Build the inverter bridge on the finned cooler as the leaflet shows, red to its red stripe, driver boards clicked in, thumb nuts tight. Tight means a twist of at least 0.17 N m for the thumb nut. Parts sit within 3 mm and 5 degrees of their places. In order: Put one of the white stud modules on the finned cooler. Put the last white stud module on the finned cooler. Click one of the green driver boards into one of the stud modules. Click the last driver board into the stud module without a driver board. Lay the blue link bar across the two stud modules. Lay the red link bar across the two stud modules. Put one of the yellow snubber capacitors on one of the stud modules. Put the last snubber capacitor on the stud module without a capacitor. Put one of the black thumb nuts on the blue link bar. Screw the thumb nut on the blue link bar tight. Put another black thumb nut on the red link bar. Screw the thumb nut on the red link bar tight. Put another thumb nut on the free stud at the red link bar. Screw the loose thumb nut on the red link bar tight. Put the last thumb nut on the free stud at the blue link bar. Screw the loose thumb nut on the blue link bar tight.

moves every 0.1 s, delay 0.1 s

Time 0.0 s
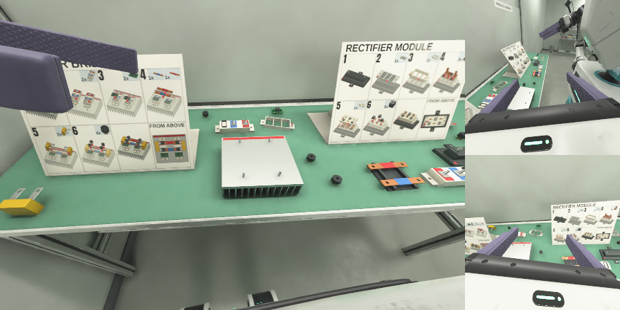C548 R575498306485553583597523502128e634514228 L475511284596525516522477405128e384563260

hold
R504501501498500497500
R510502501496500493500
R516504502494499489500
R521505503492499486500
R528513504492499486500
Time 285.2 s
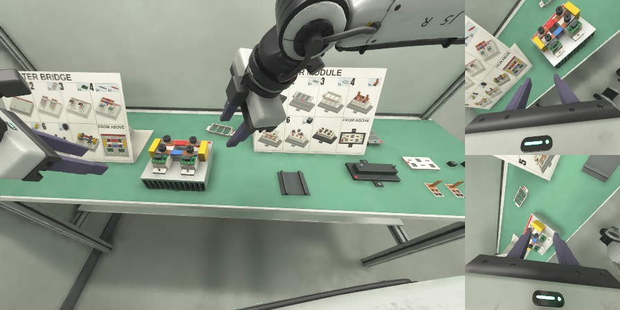C548 R496563329467587538524546415058e593500294 L417572313502587550579529446060e364533228

hold
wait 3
R501500501500500500503
hold
R500500500
hold
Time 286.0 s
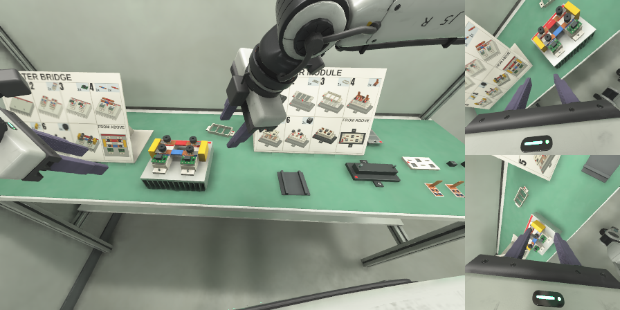C548 R496563329467587538524546415063e593500294 L417572313502587550579529446060e364533228

R500500500500500500495
R500500500
hold
R500500500500500500504
R500500500500500500515
hold
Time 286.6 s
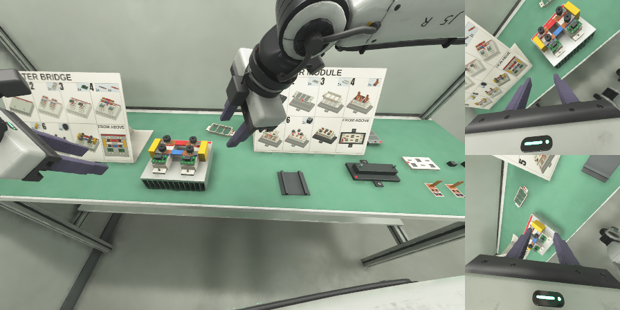C548 R496563329467587538524546415060e593500294 L417572313502587550579529446060e364533228

hold
hold
R500500500500500500490
done
